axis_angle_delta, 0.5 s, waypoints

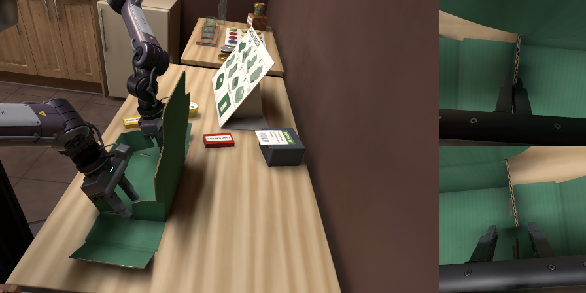R 451 -121 47, 50 0 -87, 1 -100 0, 45. L 472 124 36, 29 0 -96, 2 -100 0, 2. Base. Camera 664 -585 608, -3 80 -60, 99 11 11

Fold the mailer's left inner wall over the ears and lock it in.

right position: 0.1 0.1 -1.6; rotation: 0.25 0.10 0.96 0.2; gripper: 2.9
left position: -0.8 0.2 -1.8; rotation: 0.06 1.00 -0.02 2.6; gripper: 0.0
base: 0.0 0.0 0.0
